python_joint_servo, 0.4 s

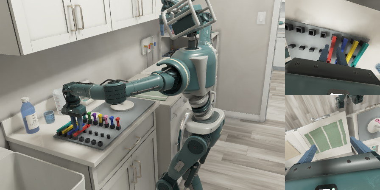R joints 164 53 -126 91 -49 116 -146, 346 -331 419, 0 0 -100, 0 100 0, 110. L joints 108 76 -116 87 95 -82 -76, 440 491 68, 0 -1 -100, 100 8 0, 26. Torso joints 420. Base. Camera -471 1254 680, 51 -77 -37, -85 -53 -6
right.servo_j([2.856, 0.921, -2.207, 1.592, -0.856, 2.020, -2.548])
right.gripper.move(0.110)
left.servo_j([1.883, 1.320, -2.020, 1.517, 1.664, -1.423, -1.319])
left.gripper.move(0.026)
torso.move(0.420)
base.move(0.000, 0.000, 0.000)

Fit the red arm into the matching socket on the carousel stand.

left.servo_j([1.831, 1.313, -2.029, 1.510, 1.659, -1.364, -1.320])
left.gripper.move(0.000)
